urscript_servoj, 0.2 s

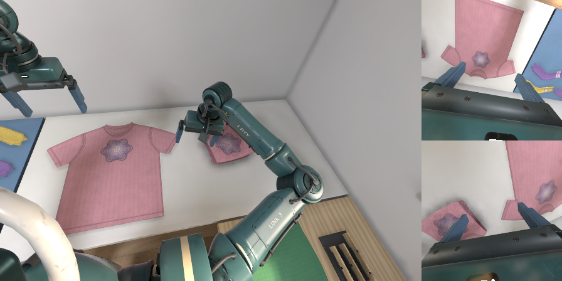R joints 87 66 -69 104 -79 96 -134, 445 -297 923, 9 22 -97, 10 97 23, 110. L joints 134 12 -111 69 -47 98 -128, 469 51 1085, 0 0 -100, 0 100 0, 110. Torso joints 254. Base. Camera 50 -209 1444, 58 -21 -78, -22 -97 10
servoj([1.5265, 1.1554, -1.2035, 1.8207, -1.3852, 1.6806, -2.3319]) # right
rq_move(0) # right
servoj([2.3450, 0.2050, -1.9354, 1.1974, -0.8127, 1.7073, -2.2400]) # left
rq_move(0) # left
set_torso([0.254])
set_base([0.000, 0.000, 0.0000])

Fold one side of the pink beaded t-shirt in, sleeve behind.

servoj([1.6557, 1.0917, -1.3367, 1.8192, -1.4200, 1.6734, -2.3112]) # right
servoj([2.3442, 0.2047, -1.9328, 1.1940, -0.8136, 1.7109, -2.2402]) # left
set_torso([0.252])
